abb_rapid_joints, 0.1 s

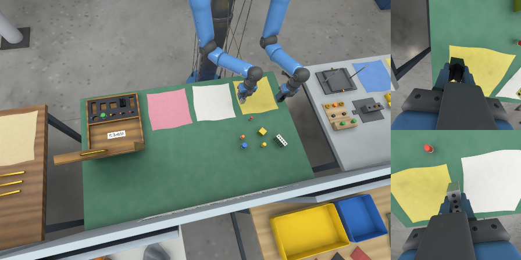R joints -35 14 97 0 -111 33, 436 31 117, 0 0 -100, 3 -100 0, 25. L joints 8 8 103 0 -112 -9, 475 271 112, 0 0 -100, -2 -100 0, 32. Torso joints 801. Base. Camera 958 -434 1166, -32 13 -94, 19 98 7
T_ROB_R: MoveAbsJ [-34.7,13.9,97.0,0.1,-111.1,33.1], vmax, fine, tool0;
T_ROB_R: g_MoveTo 25.0;
T_ROB_L: MoveAbsJ [7.9,8.5,103.4,-0.1,-112.0,-9.2], vmax, fine, tool0;
T_ROB_L: g_MoveTo 31.8;
Set_torso [800.6];
Set_base [0.0,0.0,0.0];

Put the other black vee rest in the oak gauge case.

T_ROB_R: MoveAbsJ [-35.6,13.3,98.3,0.0,-111.6,34.5], vmax, fine, tool0;
T_ROB_R: g_MoveTo 0.3;
T_ROB_L: MoveAbsJ [7.8,7.9,104.6,-0.1,-112.6,-7.1], vmax, fine, tool0;
T_ROB_L: g_MoveTo 0.4;
Set_base [-0.1,-0.2,0.0];
